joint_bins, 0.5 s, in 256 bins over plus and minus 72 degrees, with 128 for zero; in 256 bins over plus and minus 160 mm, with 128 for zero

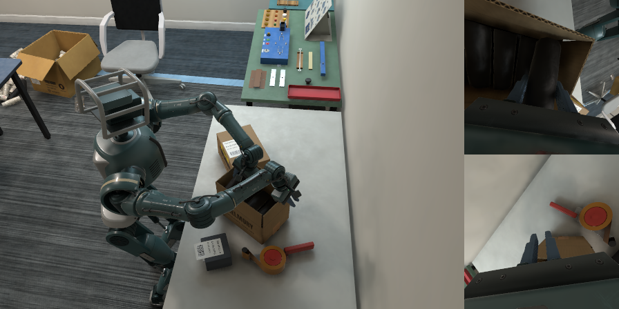R joints 105 26 -105 64 91 -69 -99, 669 -189 282, 41 1 -91, -62 -74 -28, 16. L joints 105 -4 -115 61 -57 93 -77, 467 -9 215, -26 18 -95, -67 67 31, 51. Torso joints 392. Base. Camera 445 -1048 1496, 0 68 -73, 100 -3 -4

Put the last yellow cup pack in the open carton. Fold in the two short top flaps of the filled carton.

128 128 128 128 128 128 128 23 113 134 126 130 125 116 126 113 128 128 128 128
